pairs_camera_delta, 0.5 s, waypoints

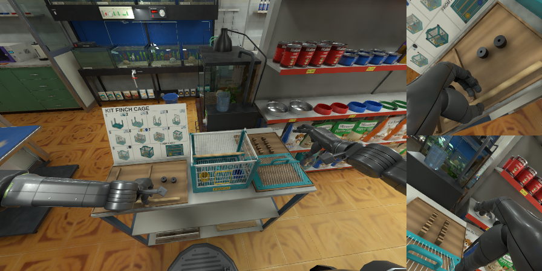R 418 33 577, -5 33 94, -11 -94 32, 96, tips 15 -12 123, 24 106 124, 6 107 125, -10 40 67, -21 38 62. L -231 261 567, -6 82 57, 12 57 -81, 19, tips 15 -30 124, 24 -63 125, 6 -64 125, -10 -41 66, -22 -39 59. Base. Head -5 43. Camera 628, 0 -73 -68

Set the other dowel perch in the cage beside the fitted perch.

R: position x=+0 y=+0 z=+0 thumb thumb_x=+0 thumb_y=+0 thumb_z=+0 index index_x=+0 index_y=+0 index_z=+0 middle middle_x=+0 middle_y=+0 middle_z=+0 ring ring_x=+0 ring_y=+0 ring_z=+0 little little_x=+1 little_y=+1 little_z=-2 | L: position x=+0 y=+14 z=+14 rotation rx=+0.0 ry=+0.0 rz=+0.0 grip=+1 thumb thumb_x=+0 thumb_y=+0 thumb_z=+0 index index_x=+0 index_y=+0 index_z=+0 middle middle_x=+0 middle_y=+1 middle_z=+0 ring ring_x=+0 ring_y=+0 ring_z=+0 little little_x=+0 little_y=+0 little_z=+0 | base forward=+0 left=+0 turn_left=+0.0 | head pan=+0.0 tilt=-0.1
